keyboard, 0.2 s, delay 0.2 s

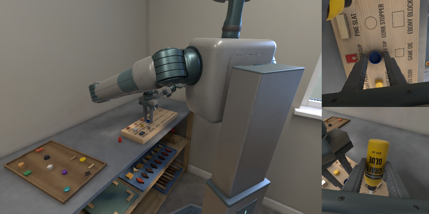R -66 453 1159, -85 49 -19, -6 27 96, 42. L -78 561 1041, 0 100 -1, 86 0 -52, 38. Base. Camera 614, 1 40 92, 100 -2 0

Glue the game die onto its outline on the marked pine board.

R> x4 L> a24 r16 s24 q2
